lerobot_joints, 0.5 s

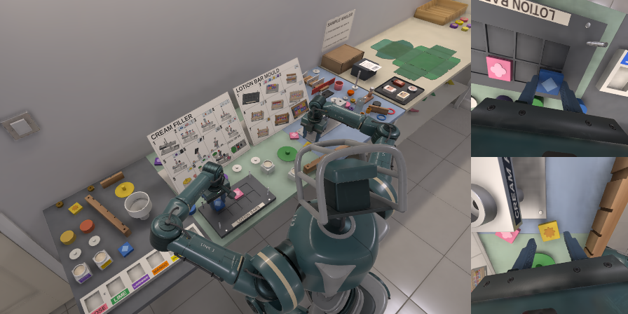R joints 88 69 -83 87 -91 95 94, 470 -443 62, 0 0 -100, -98 -22 0, 55. L joints 108 32 -111 100 -77 77 -116, 460 123 51, 1 0 -100, -1 100 0, 43. Torso joints 251. Base. Camera -143 440 1056, 56 -39 -73, -61 -79 -5
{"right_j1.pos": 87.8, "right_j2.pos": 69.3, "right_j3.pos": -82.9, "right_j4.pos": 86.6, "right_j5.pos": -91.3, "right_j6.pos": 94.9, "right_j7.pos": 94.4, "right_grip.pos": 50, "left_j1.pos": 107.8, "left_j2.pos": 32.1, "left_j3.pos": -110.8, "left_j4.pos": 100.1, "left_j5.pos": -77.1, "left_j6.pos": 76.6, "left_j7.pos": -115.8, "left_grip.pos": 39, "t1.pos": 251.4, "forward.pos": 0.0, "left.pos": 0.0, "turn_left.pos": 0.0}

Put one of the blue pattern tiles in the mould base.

{"right_j1.pos": 86.6, "right_j2.pos": 69.5, "right_j3.pos": -83.2, "right_j4.pos": 87.0, "right_j5.pos": -91.6, "right_j6.pos": 93.5, "right_j7.pos": 94.1, "right_grip.pos": 50, "left_j1.pos": 107.0, "left_j2.pos": 31.7, "left_j3.pos": -111.0, "left_j4.pos": 99.4, "left_j5.pos": -77.6, "left_j6.pos": 76.0, "left_j7.pos": -116.0, "left_grip.pos": 31, "t1.pos": 251.1, "forward.pos": 0.0, "left.pos": 0.0, "turn_left.pos": 0.0}
